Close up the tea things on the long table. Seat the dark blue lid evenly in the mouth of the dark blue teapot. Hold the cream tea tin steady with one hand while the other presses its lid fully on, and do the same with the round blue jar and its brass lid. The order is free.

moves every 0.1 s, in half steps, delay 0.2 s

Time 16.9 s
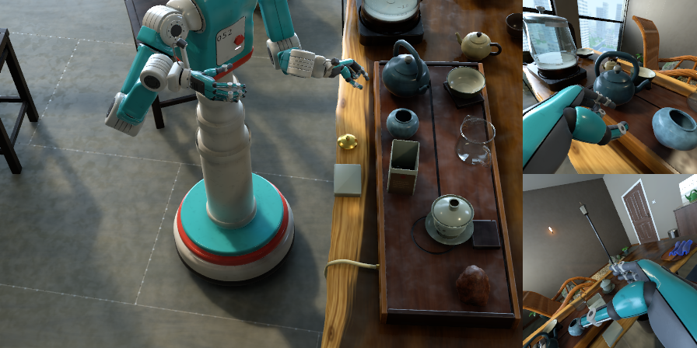C551 R481791545592510537538492408064t510492581i514569582m503570583r492570580l481569568e415834562 L549846593567554450441499419014t510485582i510453583m505471549r494474543l486474539e504857637

L467508476503536501500
L470506478503534501500
L474504481503530501500
L480504485501522502500
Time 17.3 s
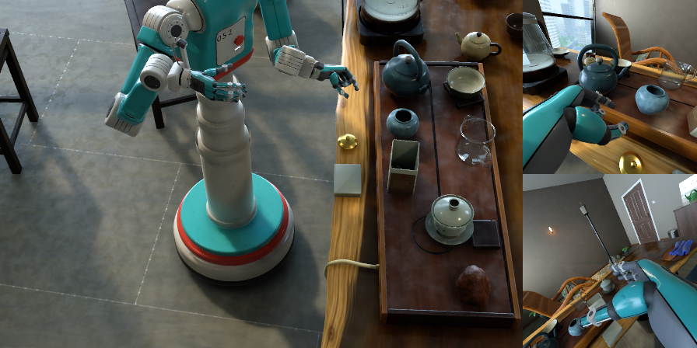C551 R481791545592510537538492408064t510492581i514569582m503570583r492570580l481569568e415834562 L542848587554556437424500435014t510485582i510453583m505471549r494474543l486474539e503858641

L488502492501514502500
L495500498500508500500
hold
L499500503
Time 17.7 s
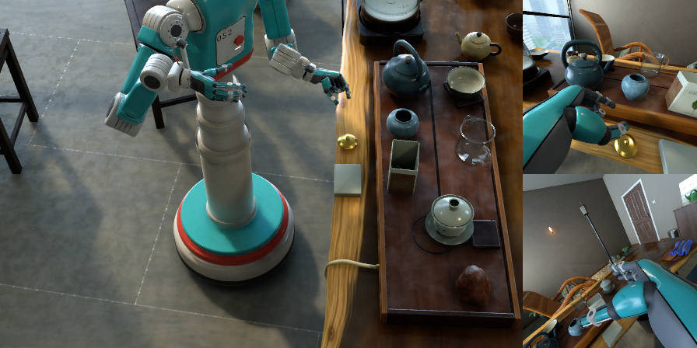C551 R481791545592510537538492408064t510492581i514569582m503570583r492570580l481569568e415834562 L538848584543557430415500447014t510485582i510453583m505471549r494474543l486474539e503858643

hold
hold
R502498505504498498500
R505492511512494492500
R509484516527486481500e506502499
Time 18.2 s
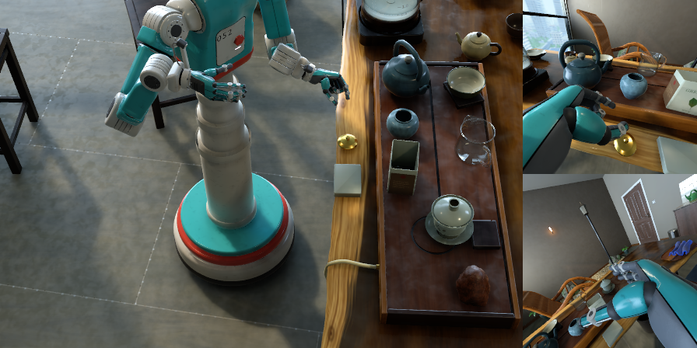C551 R481791546592509538539494408064t510492581i514569582m503570583r492570580l481569568e415834562 L538849584543557430415500447014t510485582i510453583m505471549r494474543l486474539e503858643

R512478521545476473500e508504498
R513470523561468465500e514506498
R513460523578460460500e518508496
R510454517596450456500e522506495
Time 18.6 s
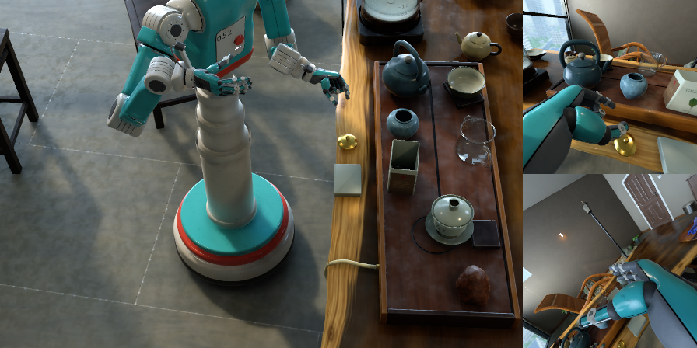C551 R483784550581472551557516419064t510492581i514569582m503570583r492570580l481569568e417835562 L538848584543557430415500447014t510485582i510453583m505471549r494474543l486474539e503858643

R506450508613440455500e526508495
R504450494627430455500e529508496
R504458476640420456500e533508496
R509470456653412459500e535510495
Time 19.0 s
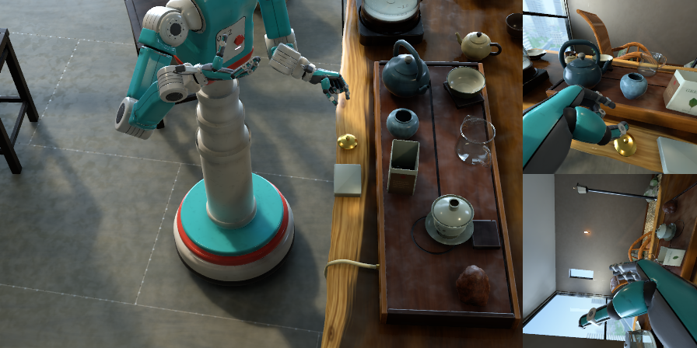C551 R483773549540412527591537483064t510492581i514569582m503570583r492570580l481569568e422836561 L538848584543557430415500447014t510485582i510453583m505471549r494474543l486474539e503858643

R520488443661402462500e537508494
R534510436665396462500
R552534435669396465500
R568558442669396467500
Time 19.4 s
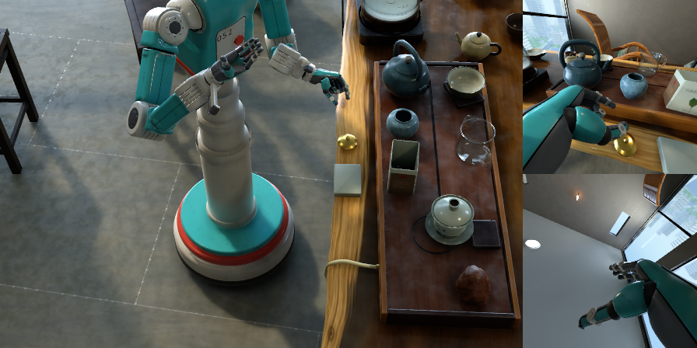C551 R487771535525418449580487559064t510492581i514569582m503570583r492570580l481569568e429838560 L538849584543557430415500447014t510485582i510453583m505471549r494474543l486474539e503858643

R582576458669402467500e541502499
R592588480668412469500e540500497
R593596502665424475500e539498498
R589598521656436481500e534496498
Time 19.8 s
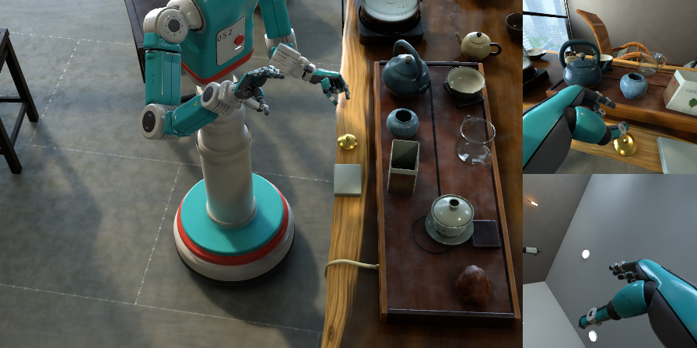C551 R508792525572509431523403511064t510492581i514569582m503570583r492570580l481569568e437838560 L538849584543557430415500447014t510485582i510453583m505471549r494474543l486474539e503858643

R578596537647450490500e532494498
R566590549635464498500e530494499
R554582555621476504500e527494501
R540570554603484510500e524494500
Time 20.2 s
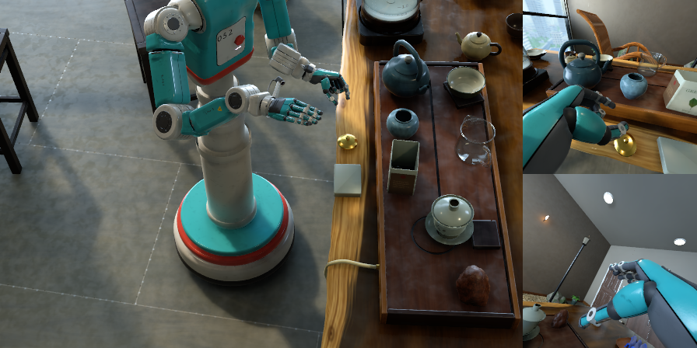C551 R523811533588545487526430434064t510492581i514569582m503570583r492570580l481569568e444838560 L538848584543557430415500447014t510485582i510453583m505471549r494474543l486474539e503858643

R528558551586490511500e520494500
R518544544567494511500e515494500
R511532534547496512500e513496499
R505520522527498507500e511496499
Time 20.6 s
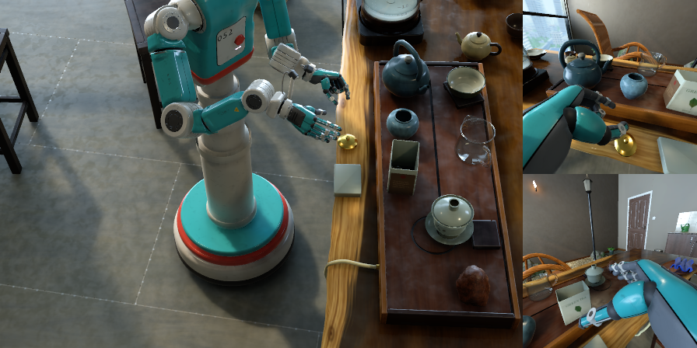C551 R530824544584548526536487408064t510492581i514569582m503570583r492570580l481569568e448837560 L538848584543557430415500447014t510485582i510453583m505471549r494474543l486474539e503858643

R502506510512500503500
hold
hold
hold
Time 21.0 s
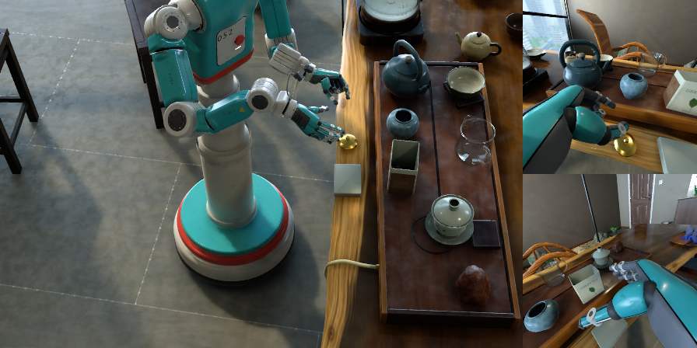C551 R531827547582547533537501407064t510492581i514569582m503570583r492570580l481569568e449837560 L538849584543557430415500447014t510485582i510453583m505471549r494474543l486474539e503858643

hold
hold
R497498503
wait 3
Rt500499500i500502500
Rt500494498i500507497m500504498r500502499l500501500
Rt500488493i500513492m500511494r500508496l500504497
Rt500486490i500514490m500513492r500512493l499509493
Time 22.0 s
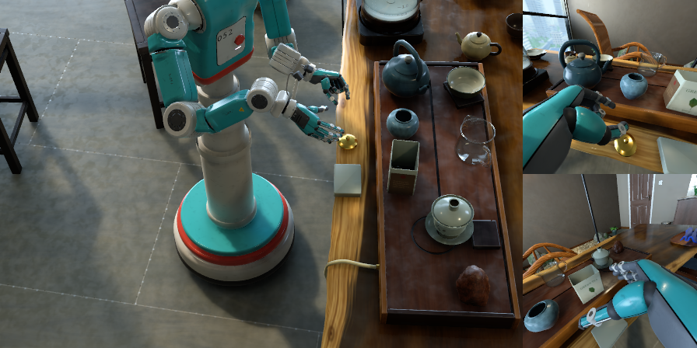C551 R531827547582547533537500407064t510489580i514573581m503572582r492571580l481569568e449837560 L538849584543557430415500447014t510485582i510453583m505471549r494474543l486474539e503858643

Rt499488490i500512490m500514490r500513491l499512490
Rl498512489
Rt500497497r500507494
Rt501499499r500504497l499504495
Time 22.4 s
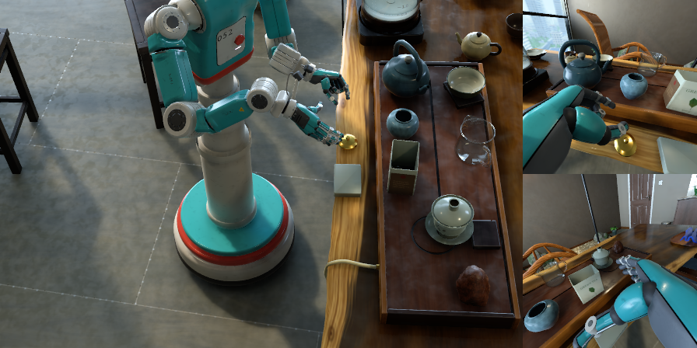C551 R531827547582547533537500407064t509476570i514586571m503586572r492584571l481580559e449837560 L538849584543557430415500447014t510485582i510453583m505471549r494474543l486474539e503858643

hold
R499504503e509512505 L499504503e505506498
R499518503e514534511 L499520503e505520496
R500536504e518554516 L501536502e505536496
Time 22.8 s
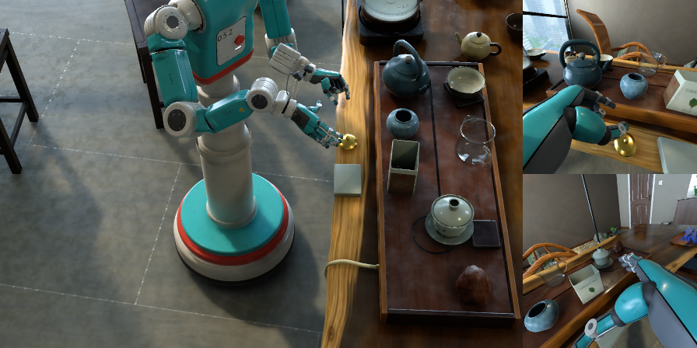C551 R531828547582547533537500407064t510475570i514587570m502588571r492588568l479583554e449838560 L538850584543557430415500447014t510485582i510453583m505471549r494474543l486474539e503859643

R499550503e517564519 L501548502e501544497
R499556503e515566519 L499554503e501546502
R499548503e516560515 L498548501e500544500
R499542503e516554510 L498542501e502542495
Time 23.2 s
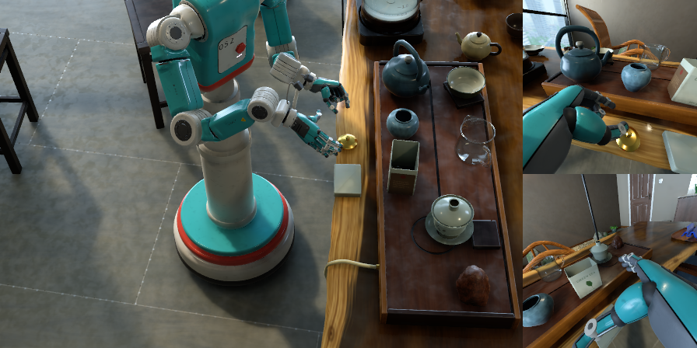C551 R531837547582547533537500407064t510475570i514587570m502588571r492588568l479583554e452851564 L539859584543557430415500447014t510485582i510453583m505471549r494474543l486474539e503867644

R499538503e516550510 L499538503e502542495
R499532503e519548509 L499532503e503542492
R499518503e521540508 L499520503e506534489
Re516520506 L499506503
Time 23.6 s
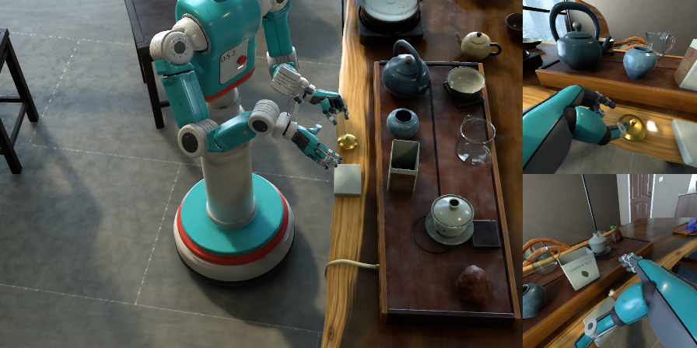C551 R531846547582547533537500407064t510475570i514587570m502588571r492588568l479583554e455862567 L538868584543557430415500447014t510485582i510453583m505471549r494474543l486474539e503877643

hold
R497498503
hold
hold
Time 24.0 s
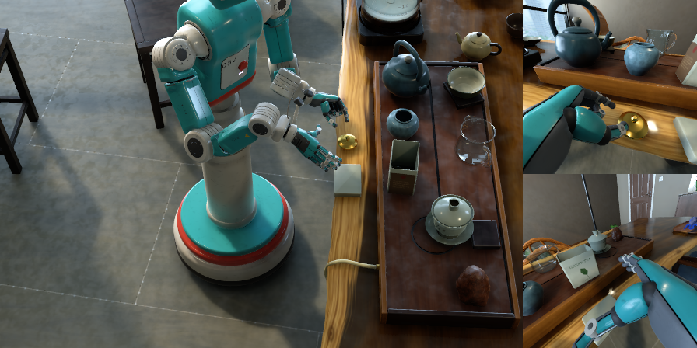C551 R531846547582547533537500407064t510475570i514587570m502588571r492588568l479583554e457865567 L538868584543557430415500447014t510485582i510453583m505471549r494474543l486474539e504879642

L502504495
L506510489
L510516482
L512520479
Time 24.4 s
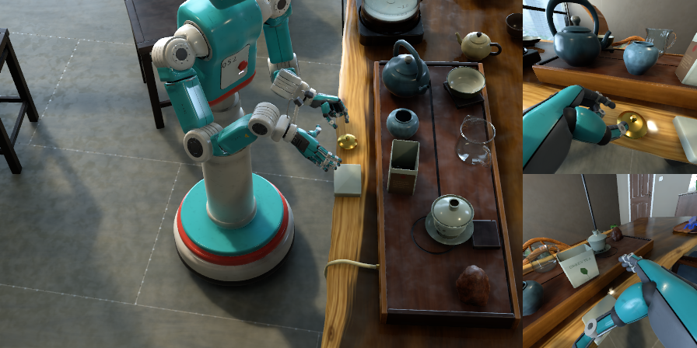C551 R531847547582547533537500407064t510475570i514587570m502588571r492588568l479583554e457865567 L539870582543557430415500447014t510485582i510453583m505471549r494474543l486474539e504879642

L512520479500502500500
L510516482e517494490
L506510489e523494492
L505504496e519494494
